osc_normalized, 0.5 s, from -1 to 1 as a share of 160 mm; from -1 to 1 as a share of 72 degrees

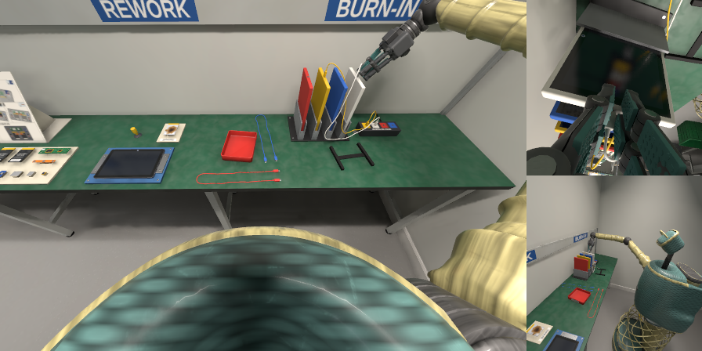R 863 -411 280, -4 58 -82, -100 -2 3, 12. Base. Camera 123 -1 608, 58 0 -81, 0 -100 0

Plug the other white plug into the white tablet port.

[0.000, 0.001, 0.003, 0.000, 0.000, 0.000, 0.43, 0.000, 0.000, 0.000]
